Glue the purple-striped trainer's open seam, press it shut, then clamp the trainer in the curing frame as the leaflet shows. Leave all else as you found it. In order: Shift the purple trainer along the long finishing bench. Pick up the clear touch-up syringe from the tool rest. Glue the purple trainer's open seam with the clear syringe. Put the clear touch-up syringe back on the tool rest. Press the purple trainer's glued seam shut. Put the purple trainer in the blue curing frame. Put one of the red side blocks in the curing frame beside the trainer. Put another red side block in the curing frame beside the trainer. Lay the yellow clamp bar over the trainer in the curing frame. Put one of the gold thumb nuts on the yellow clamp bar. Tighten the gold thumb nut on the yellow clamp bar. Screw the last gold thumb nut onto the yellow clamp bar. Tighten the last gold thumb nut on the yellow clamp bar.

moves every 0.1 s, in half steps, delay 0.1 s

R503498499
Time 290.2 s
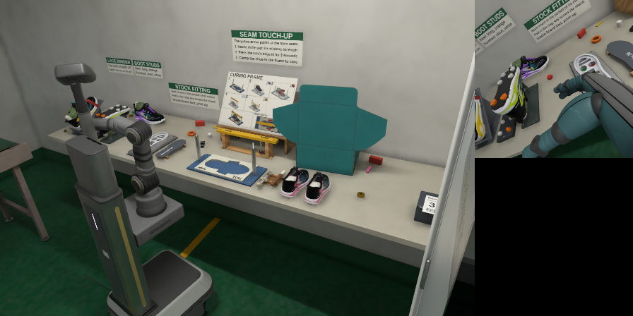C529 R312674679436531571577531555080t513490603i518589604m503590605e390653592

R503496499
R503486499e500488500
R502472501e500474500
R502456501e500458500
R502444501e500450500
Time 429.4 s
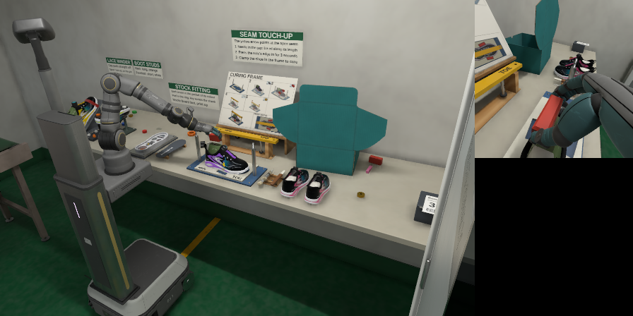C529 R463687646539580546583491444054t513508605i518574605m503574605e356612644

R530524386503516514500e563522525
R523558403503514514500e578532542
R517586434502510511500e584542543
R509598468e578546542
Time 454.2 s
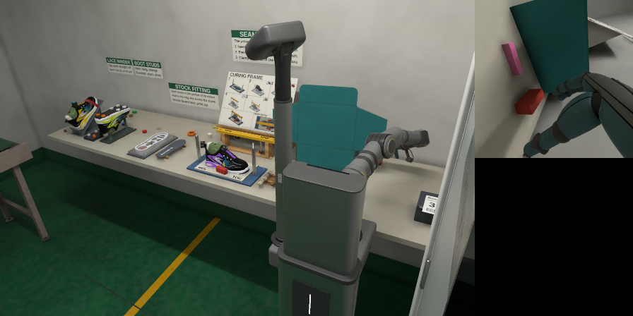C529 R666712619518582554415486551079t513494605i518585605m503585605e622656536

R461518548500514500500
R459522547500512500500
R465528539
R471534529
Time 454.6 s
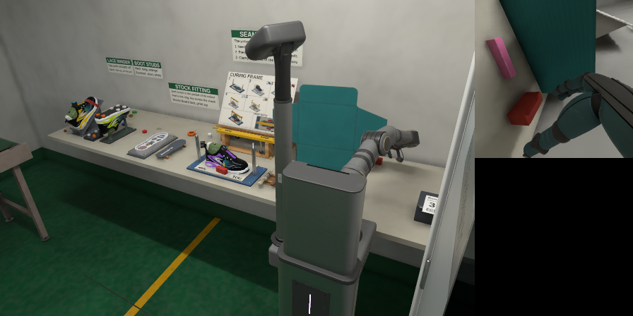C529 R662715625522582552419486556079t513494605i518585605m503585605e619655539

R481536518
R492538509
R496536502
R500532500
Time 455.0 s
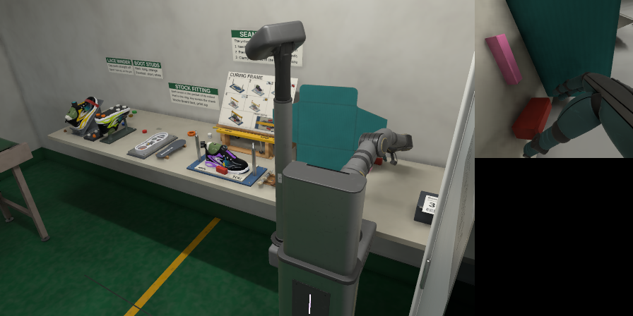C529 R658720629522583552419486557079t513494605i518585605m503585605e617657541

R501522498
hold
hold
hold
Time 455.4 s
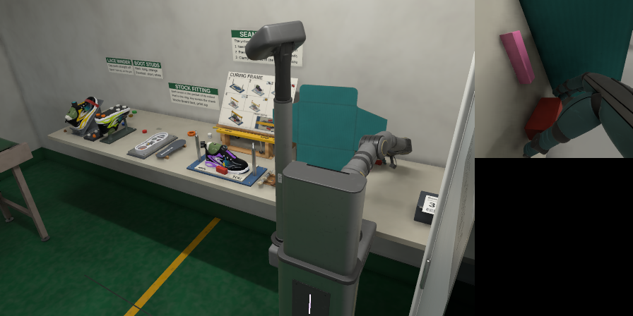C529 R658725629522583552419485557079t513494605i518585605m503585605e618660541

Rt500503500i500497500m500496500
Rt500505500i500495500m500494500
hold
Rt500504500i500496500m500494501
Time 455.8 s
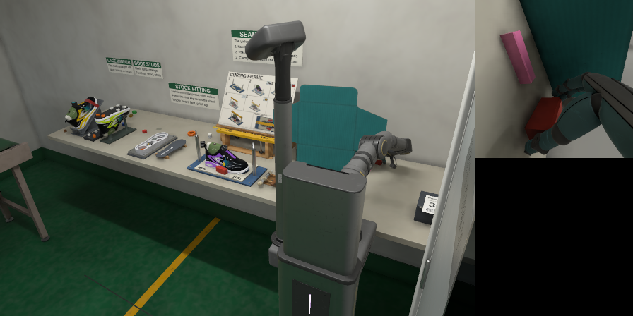C529 R658725629522582552419486557071t513497605i518581606m503581605e618660541

Rt500504500i500496500m500494501
Rt500504500i500496500m500495500
Rt500504500i500496500m500495500
Rt500504500i500496500m500495500
